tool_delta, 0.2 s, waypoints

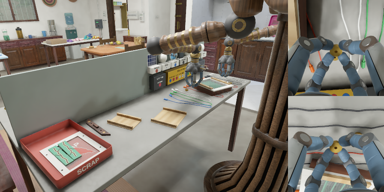R 708 525 1660, 0 100 0, 1 0 -100, 22, tips 0 -22 178, 21 0 178, 0 19 178, -20 0 178. L 369 524 1427, -1 100 0, -12 0 -99, 21, tips 0 22 178, 21 0 178, 0 -19 178, -19 0 179. Base. Camera 1397, -1 39 92, 100 3 0

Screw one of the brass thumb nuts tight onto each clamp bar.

R499501476500499480485t500503498i494500497m500493497r507500497 L502501477500500474485t500496498i494500497m500507496r508500496
